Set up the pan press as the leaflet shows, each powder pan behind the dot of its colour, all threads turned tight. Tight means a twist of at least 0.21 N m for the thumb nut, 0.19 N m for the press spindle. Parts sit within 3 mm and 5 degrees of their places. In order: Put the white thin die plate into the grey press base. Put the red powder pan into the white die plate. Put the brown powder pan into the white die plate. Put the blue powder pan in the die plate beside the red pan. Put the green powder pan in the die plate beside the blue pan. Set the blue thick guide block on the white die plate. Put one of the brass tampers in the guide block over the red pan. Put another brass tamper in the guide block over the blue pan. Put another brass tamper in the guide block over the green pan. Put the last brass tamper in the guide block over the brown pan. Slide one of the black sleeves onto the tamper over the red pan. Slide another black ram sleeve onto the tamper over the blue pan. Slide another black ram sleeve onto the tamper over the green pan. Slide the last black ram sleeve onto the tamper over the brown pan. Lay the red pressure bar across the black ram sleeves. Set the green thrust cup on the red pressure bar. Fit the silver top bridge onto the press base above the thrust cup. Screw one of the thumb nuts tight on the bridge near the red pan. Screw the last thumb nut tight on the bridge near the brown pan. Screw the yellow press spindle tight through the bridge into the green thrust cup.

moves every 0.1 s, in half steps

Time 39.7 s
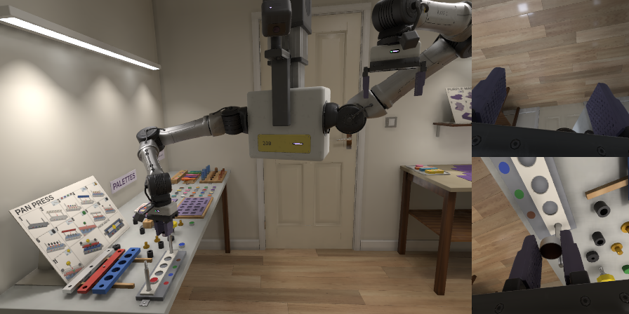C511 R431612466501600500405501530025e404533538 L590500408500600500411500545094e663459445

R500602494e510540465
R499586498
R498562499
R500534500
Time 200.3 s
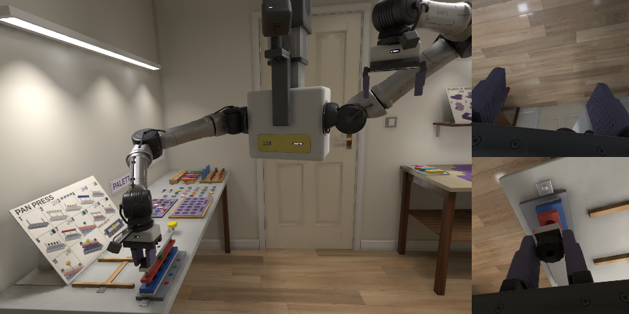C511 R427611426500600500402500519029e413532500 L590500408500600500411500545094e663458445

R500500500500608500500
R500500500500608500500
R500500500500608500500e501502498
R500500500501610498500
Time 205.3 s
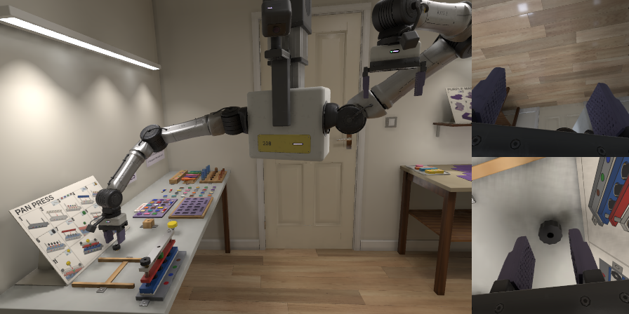C511 R371630496500600500401500517042e405533549 L590500408500600500411500545094e663459445

R501538498
R502532501
R500518500
hold
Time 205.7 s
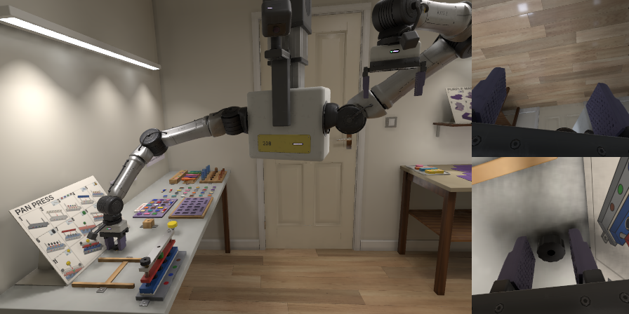C511 R371637495501600500401501517042e405536546 L590500408500600500411500545094e663459445

hold
hold
R500500500500498500479
hold
hold
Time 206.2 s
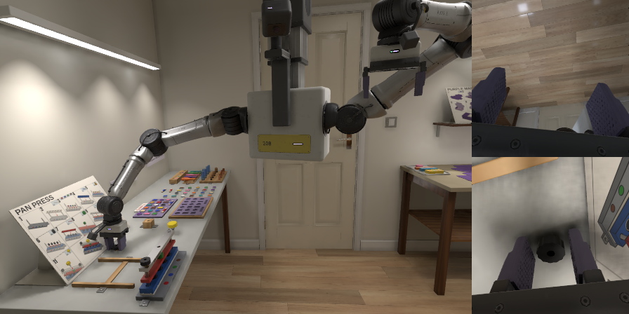C511 R371637496500600500401500516042e405536546 L590500408500600500411500545094e663459445

hold
hold
hold
hold
hold
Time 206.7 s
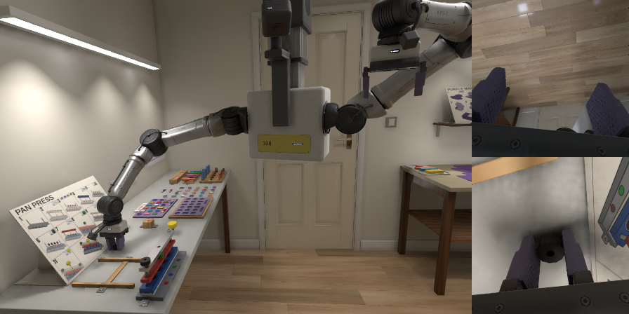C511 R371637495500600500401500516029e405536546 L590500408500600500411500545094e663459445

R502488501500496500500
R504466499500488500500
R519442493500468500500
R542426485500442500500
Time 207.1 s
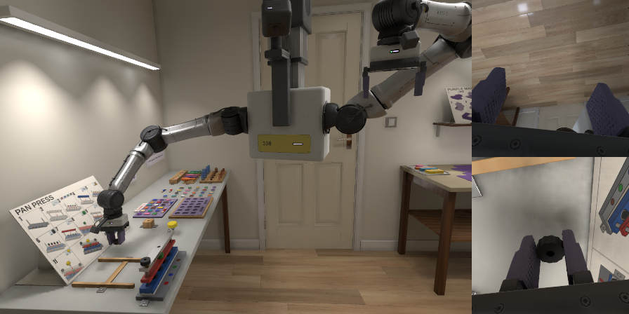C511 R374628494500600500400500499029e405533550 L590500408500600500411500545094e663459445

R564424481500420500500e499456539
R575430478500408500500
R580438475500402500500
R579446477501400498500
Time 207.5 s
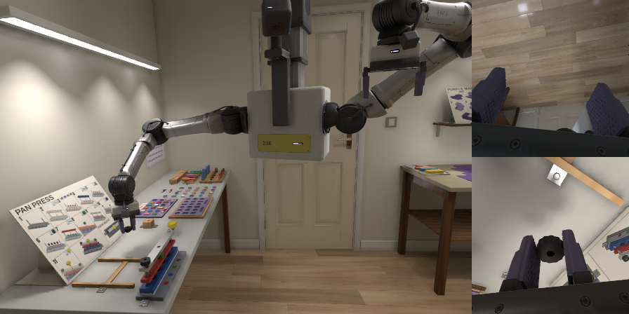C511 R388615490500600500417499444029e405525557 L590500408500600500411500545094e663458445

R579450477501400498500
R577454476500402500500
R580456475500400500500
R582458476501400498500
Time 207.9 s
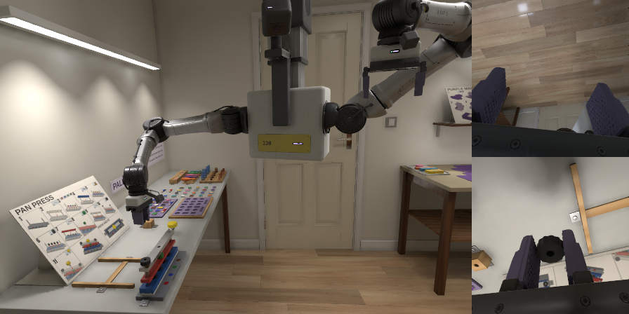C511 R406604485500600500485500401029e405523559 L590500408500600500411500545094e663458445

R587458473501402498500e495490482
R594460471500402500500e493490473
R592472470500410500500e493496460
R586492475500426500500
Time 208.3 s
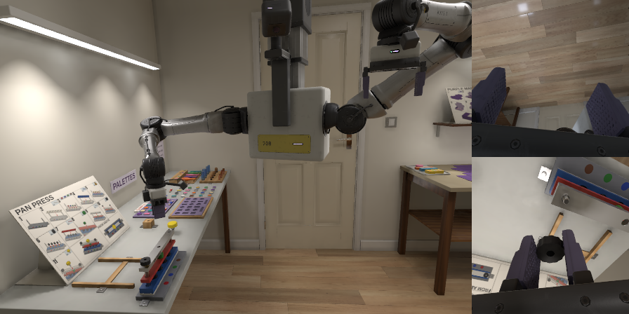C511 R425597479500600500550500413029e404522554 L590500408500600500411500545094e663459445

R564514481501446498500
R534536491501466498500
R511538497500484500500
hold
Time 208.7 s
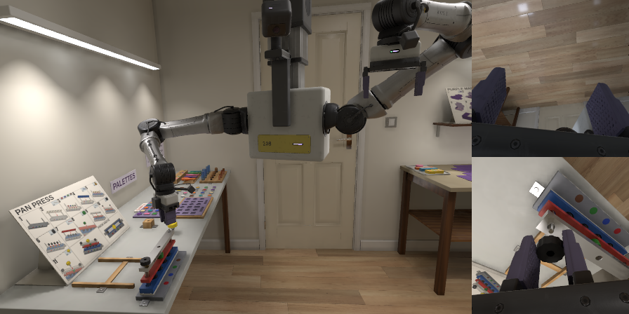C511 R432603477500600500568500426029e403525547 L590500408500600500411500545094e663459445

R502504501
R500500500
hold
R500504500500490500500
R500512500500474500500
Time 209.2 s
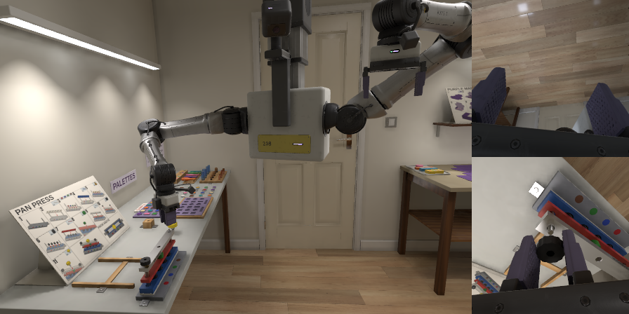C511 R432603477500600500568500427029e403525546 L590500408500600500411500545094e663459445

R498518499500464500500
R498516499500462500500
R498514499500460500500
R498514499500460500500
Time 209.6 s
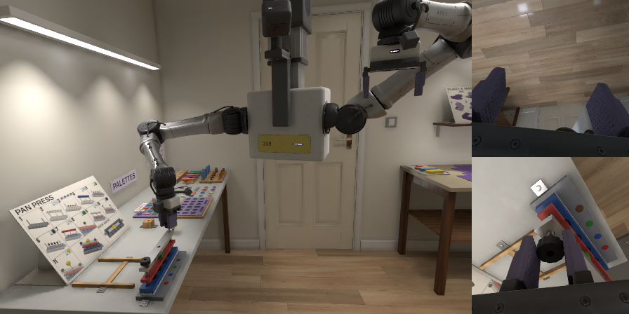C511 R432606477500600500584500446029e404526545 L590500408500600500411500545094e663459445

R499510502500460500500
R501506502500462500500
R501502502500462500500
R502502501500460500500
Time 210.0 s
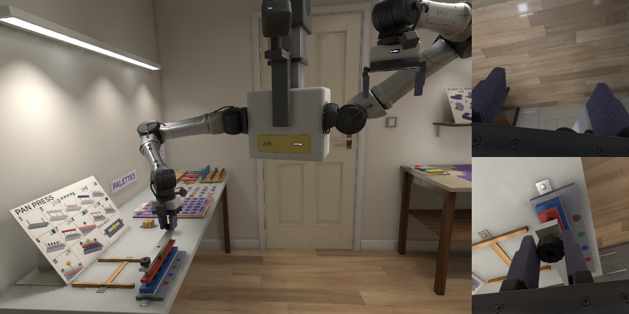C511 R432608477500600500597500476029e404526545 L590500408500600500411500545094e663459445

R502502499500460500500
R499504496500460500500e498492491
R499506498501460498500
R498508499500460500500
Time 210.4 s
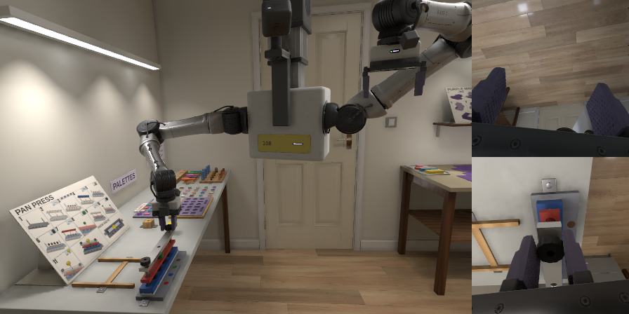C511 R432609477500600500600500502029e403525544 L590500408500600500411500545094e663459445

R500508500500494500500
R500502500500552500500
R500502500500598500500
R498502499500612500500
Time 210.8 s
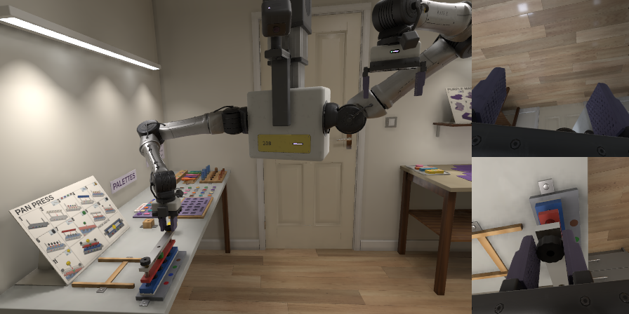C511 R432610477500600500598500479029e404527544 L590500408500600500411500545094e663459445

R498502499500614500500
R498502499500614500500e501502498
R498502499500614500500
R498502499500614500500
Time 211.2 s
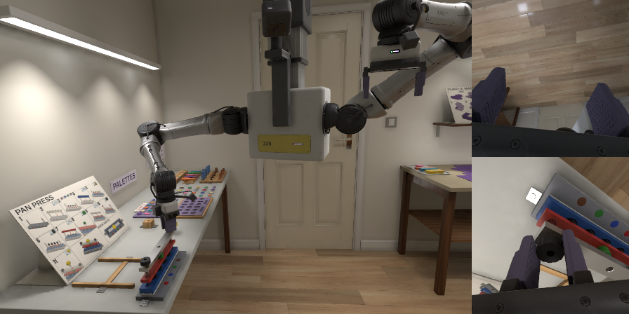C511 R432610477500600500552500415029e404527545 L590500408500600500411500545094e663459445

R498502499500614500500
R498502499500614500500
R498502499500616500500
R498502501500616500500
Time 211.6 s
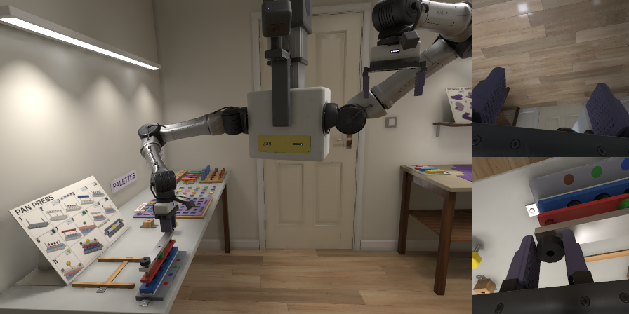C511 R432610477500600500474500403029e404530546 L590500408500600500411500545094e663459445

R498502501500614500500e501504502
R498502501500614500500
R498502501500614500500
R498502501500614500500
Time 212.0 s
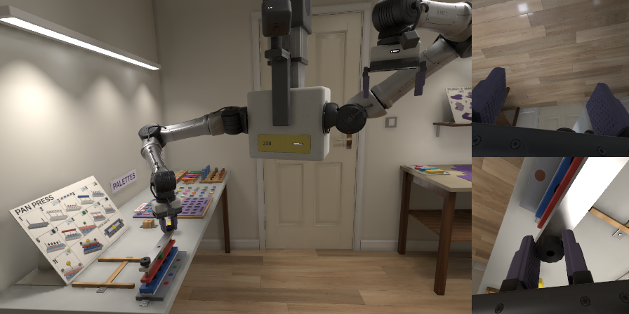C511 R432610477500600500412500453029e404531546 L590500408500600500411500545094e663459445

R498502501500614500500e500500500
R499502502500614500500
R499502502500612500500
R499502502500612500500
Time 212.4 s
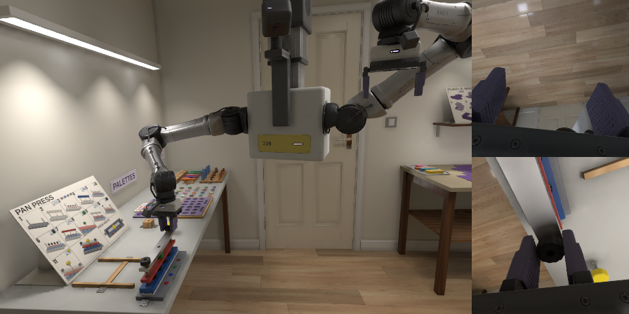C511 R432610477500600500406500533029e404532547 L590500408500600500411500545094e663459445

R499502502500612500500
R499502502500614500500
R499502502500612500500
R499502502500612500500e501504502
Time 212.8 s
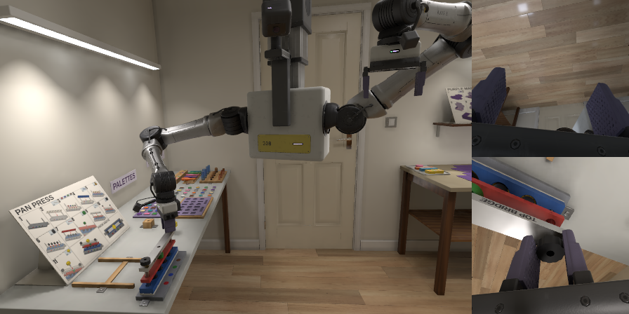C511 R432610477500600500459500591029e405533548 L590500408500600500411500545094e663459445

R499502502500612500500
R500502500500612500500
R500502500500612500500e499502502
R500502500500612500500
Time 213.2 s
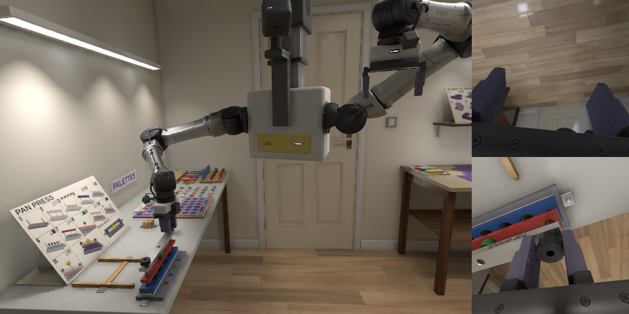C511 R432610477500600500539500592029e405534548 L590500408500600500411500545094e663459445

R500502500500588500500
R500502500500544500500
R500500500500512500500
hold
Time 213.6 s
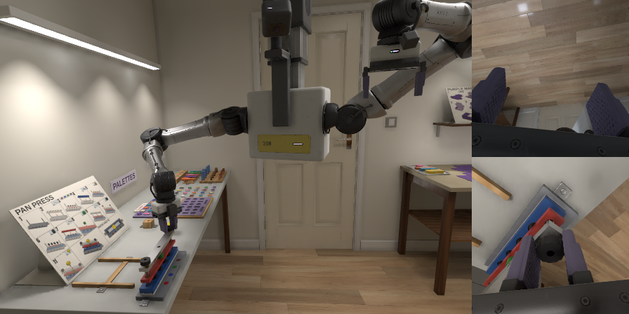C511 R432610477500600500571500570029e405535548 L590500408500600500411500545094e663459445

hold
R500502500500498500510
R500502500500498500508
R500500500500500500500
hold
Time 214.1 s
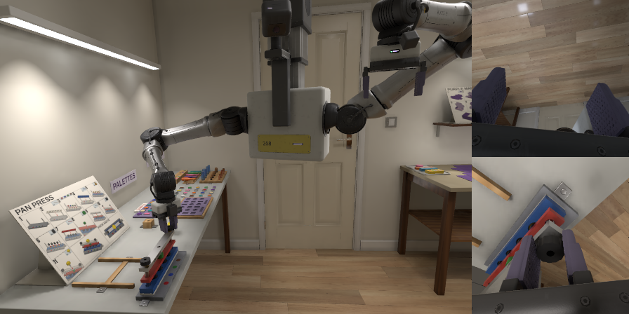C511 R432610477500600500571500570029e405535548 L590500408500600500411500545094e663459445

hold
hold
R500500500500476500500
R500500500500432500500
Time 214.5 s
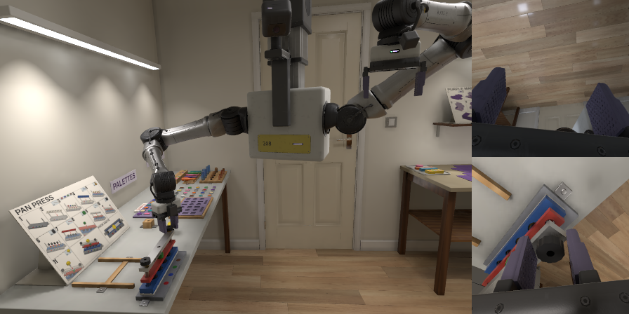C511 R432610477500600500567500574037e405535548 L590500408500600500411500545094e663459445

R500500500500398500500
R500500500500388500500e497488495
R500500500500388500500
R498500499500386500500
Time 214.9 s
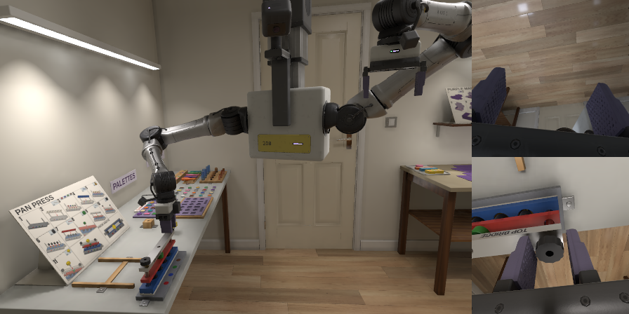C511 R432610477500600500497500600037e405533548 L590500408500600500411500545094e663458445

R500502500500388500500
R500500500500388500500
R500500500500386500500
R500500500500386500500
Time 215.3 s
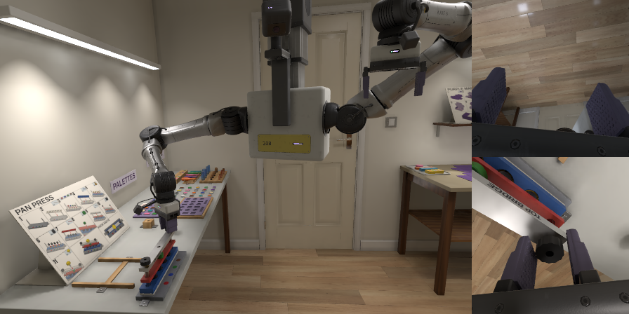C511 R432610477500600500424500566037e405533547 L590500408500600500411500545094e663459445

R500500500500388500500e497488497
R500498500500388500500
R500498500500386500500
R500500500500388500500
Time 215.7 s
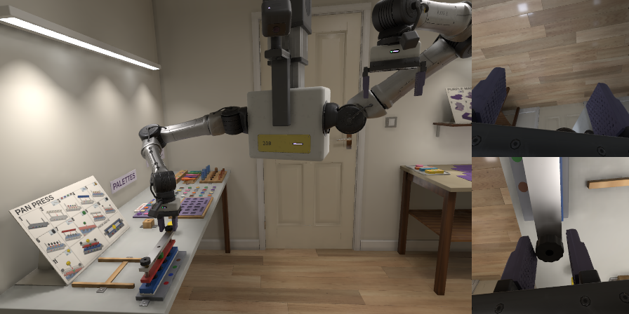C511 R432610477500600500400500500037e404531547 L590500408500600500411500545094e663459445

R500500500500388500500
R500500500500388500500e498490491
R500500500500386500500
R501500498500386500500
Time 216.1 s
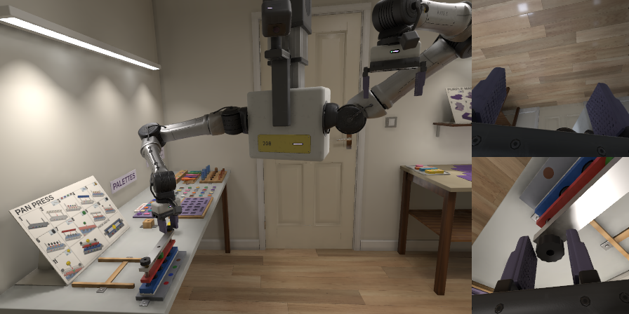C511 R432610477500600500440500420037e404529546 L590500408500600500411500545094e663459445

R500500500500386500500
R500500500500388500500
R500500500500388500500
R500500500500388500500e498488491
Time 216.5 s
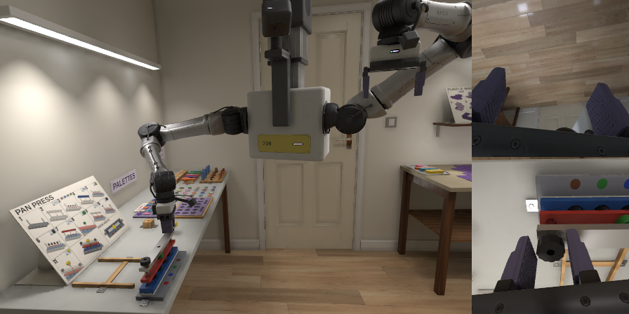C511 R432610477500600500518500402037e404529545 L590500408500600500411500545094e663459445

R500500500500388500500
R500500500500388500500
R502502501500386500500
R500500500498386499500
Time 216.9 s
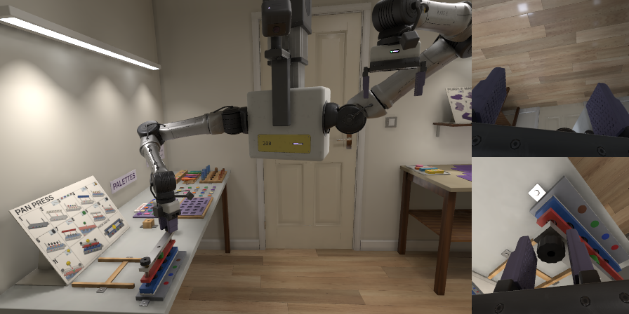C511 R432610477500600501584500446037e404527544 L590500408500600500411500545094e663459445

R498498499498386499500
R500498500500388500500
R502500501500412500500e498488491
R500502500500454500500
